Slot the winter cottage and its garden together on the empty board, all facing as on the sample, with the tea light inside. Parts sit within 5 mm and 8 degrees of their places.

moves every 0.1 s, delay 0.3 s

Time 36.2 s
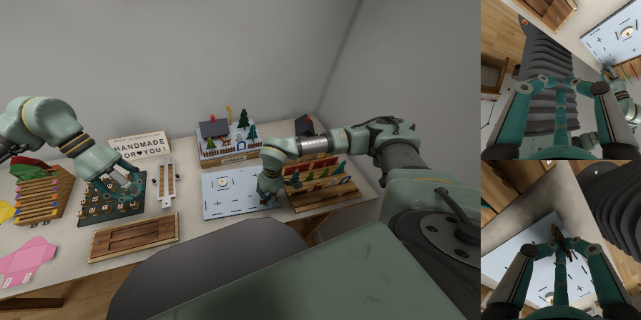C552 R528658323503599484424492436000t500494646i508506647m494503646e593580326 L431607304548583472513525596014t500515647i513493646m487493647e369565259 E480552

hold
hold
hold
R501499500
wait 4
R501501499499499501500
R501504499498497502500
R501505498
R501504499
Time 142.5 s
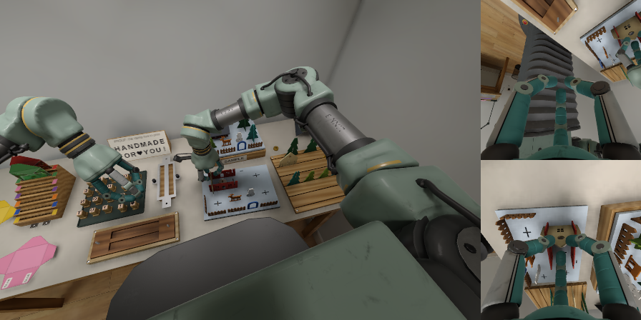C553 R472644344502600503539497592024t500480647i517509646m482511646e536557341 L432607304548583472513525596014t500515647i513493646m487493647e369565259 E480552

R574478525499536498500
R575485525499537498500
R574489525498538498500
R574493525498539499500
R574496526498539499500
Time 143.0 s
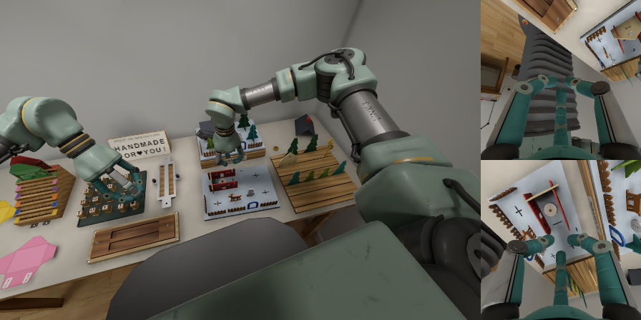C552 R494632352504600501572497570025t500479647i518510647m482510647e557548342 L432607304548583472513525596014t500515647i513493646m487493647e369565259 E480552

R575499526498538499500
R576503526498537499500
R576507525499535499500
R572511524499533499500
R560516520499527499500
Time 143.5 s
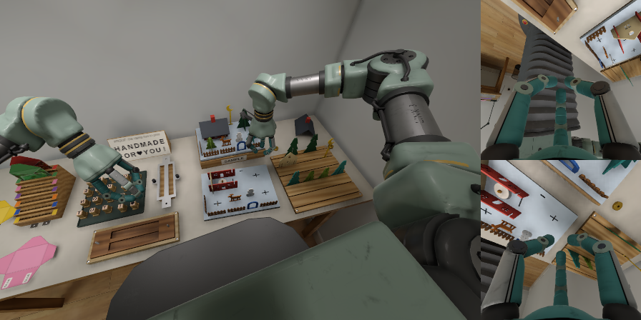C552 R524629363504600496597497522025t500479647i518510647m482510647e582547336 L431607304548583472513525596014t500515647i513493646m487493647e369565259 E480552

R546519515499520499500
R527521508500512500500
R513519503500507500500
R503513500
R500506499
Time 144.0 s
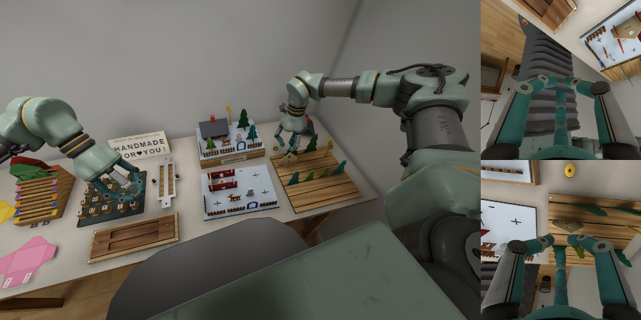C552 R551634372502600492598496479025t500479647i518510647m482510647e597552329 L431607304548583472513525596014t500515647i513493646m487493647e368565259 E480552

hold
hold
hold
hold
hold
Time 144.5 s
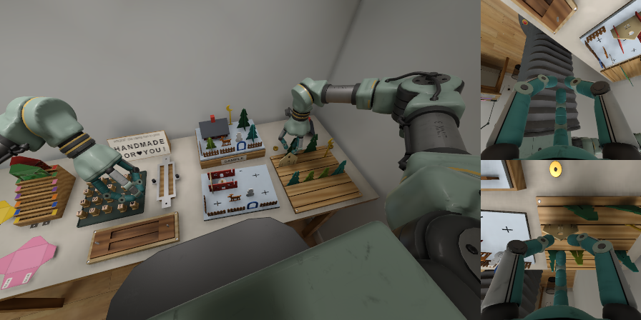C553 R555640373502600492596496473025t500479647i518510647m482510647e598555329 L431607304548583472513525596014t500515647i513493646m487493647e369565259 E480552

R498498498
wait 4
R500504499
R500510499499500499500t500504500i496498500m504497500
R500517498t500505500m505497500
R500520497t500505500i495497500m505497500
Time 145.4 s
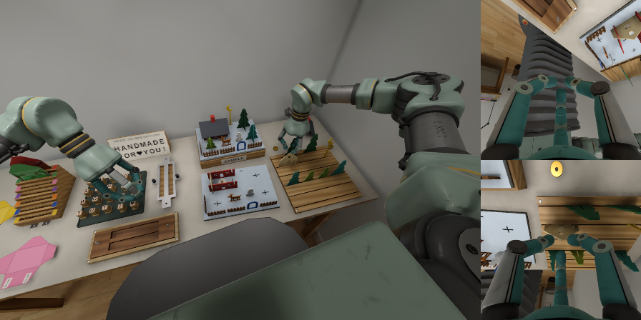C553 R554640373502600492596496473025t500479647i518510647m482510647e597555329 L431607304548583472513525596014t500515647i513493646m487493647e369565259 E480552

R501518497t500505500i495497500m505497500
R501514497t500505500i495497500m505497500
R500507498t500505500i495497500m505497500
R500503498t500505500i495497500m506497500
Ri495497500m501499499
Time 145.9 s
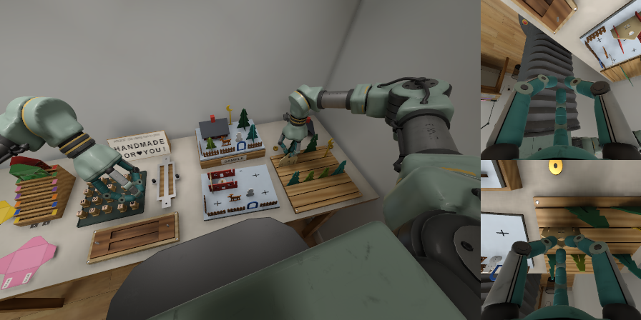C553 R554646373503599490596495473014t500485647i513508647m487507647e596558330 L431607304548583472513525596014t500515647i513493646m487493647e369565259 E480552

Rt500499500i494497500
Rt500505497i493497496m509494495
R500498499t500514492i484492488m521488487
R500490499t500522487i475487478m530484478
R499480498500498500500t500522486i473486477m531483476
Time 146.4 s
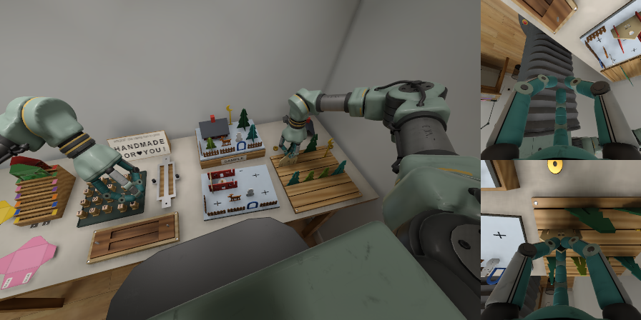C552 R554649373503600491596495473004t500490647i508504648m490506648e595559330 L431607304548583472513525596014t500515647i513493646m487493647e369565259 E480552

R495463497501491500500m530483475
R489451494501483500500
R477444489501474501500m529482476
R465444484501469501500
R454452480501465501500
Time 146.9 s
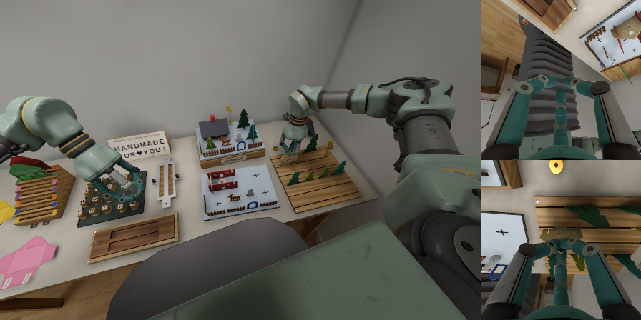C553 R554644372503600491597495475000t500493645i506502646m492505647e596557329 L431607304548583472513525596014t500515647i513493646m487493647e369565259 E480552

R447461477501464501500
R443471475501463501500
R441479475501463501500
R440486474501462501500
R439492474501463501500
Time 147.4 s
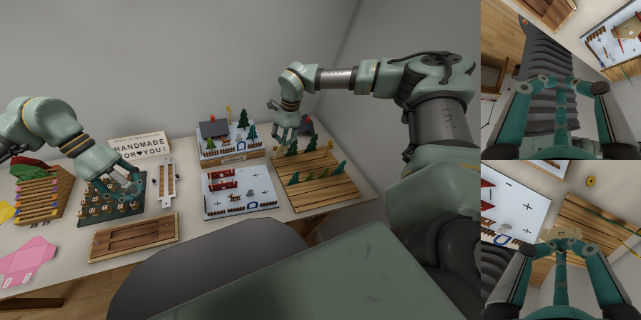C552 R540624367505600495598496517000t500493645i506502646m492505647e593545331 L431607304548583472513525596014t500515647i513493646m487493647e369565259 E480552

R438499473500463502500
R437505473500463502500
R439515474500464502500
R443523475500466502500
R455531481500472502500
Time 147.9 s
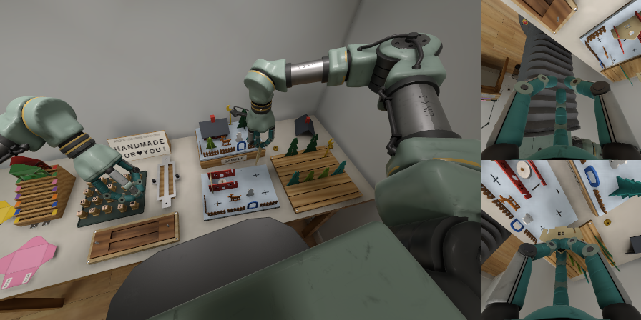C552 R516618357505600499576497565000t500493645i506502646m492505647e577540337 L431607304548583472513525596014t500515647i513493646m487493647e369565259 E480552

R470534486500478502500
R485531493500486501500
R495524496
R500514498
R502506499
